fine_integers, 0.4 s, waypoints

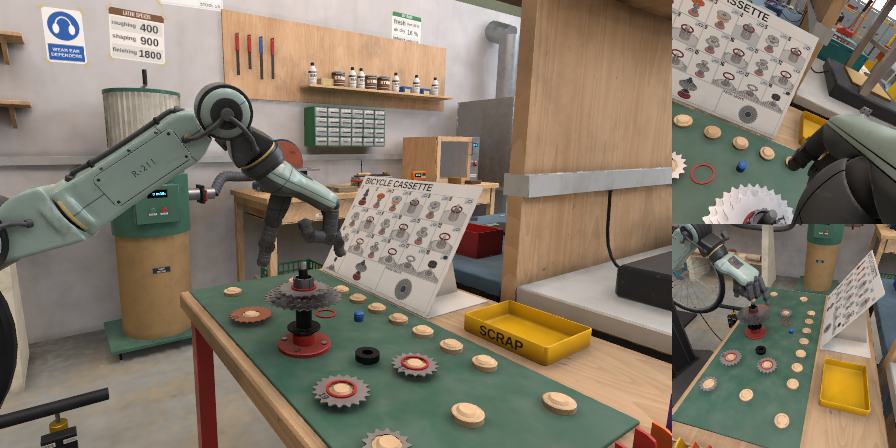R 597 57 169, 1 17 -98, 100 9 3, 78, tips 21 -10 148, 20 122 149, 8 52 89, -13 49 79. Base. Camera 456 -625 340, 27 95 -18, 96 -28 0
59738,5672,16874,-20346,-22376,-2065,7810,2083,-1028,14825,1970,12162,14937,820,5223,8933,-1322,4862,7930,0,0,0

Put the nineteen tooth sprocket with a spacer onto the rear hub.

59825,5438,17420,-20345,-22375,-2065,7213,1933,-356,14857,1957,11883,14945,822,5225,8946,-1322,4876,7958,0,-1,0
